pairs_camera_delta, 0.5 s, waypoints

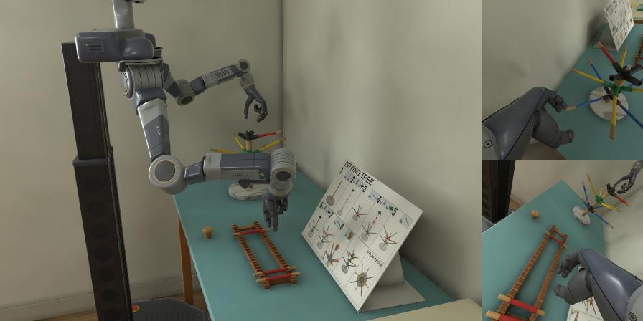R 94 189 1261, 10 96 24, -18 -22 96, 19, tips 15 30 124, 24 63 125, 7 64 125, -10 40 66, -22 39 60. L 53 -196 1952, -25 97 7, -93 -26 26, 43, tips 15 -18 125, 24 -76 125, 6 -76 125, -10 -40 66, -21 -39 60. Base. Camera 718, -3 -95 -32

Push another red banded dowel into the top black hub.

R: position x=+1 y=+81 z=-43 rotation rx=-1.5 ry=-4.7 rz=+1.6 thumb thumb_x=+0 thumb_y=+0 thumb_z=+0 index index_x=+0 index_y=-1 index_z=+0 ring ring_x=+0 ring_y=+1 ring_z=+0 little little_x=+0 little_y=+0 little_z=+0 | L: position x=+1 y=+0 z=+0 rotation rx=-0.2 ry=+0.0 rz=+0.1 grip=-1 thumb thumb_x=+0 thumb_y=+0 thumb_z=+0 index index_x=+0 index_y=+0 index_z=+0 middle middle_x=+0 middle_y=+0 middle_z=+0 ring ring_x=+0 ring_y=+0 ring_z=+0 little little_x=+0 little_y=+0 little_z=-1 | base forward=+1 left=+0 turn_left=+0.0
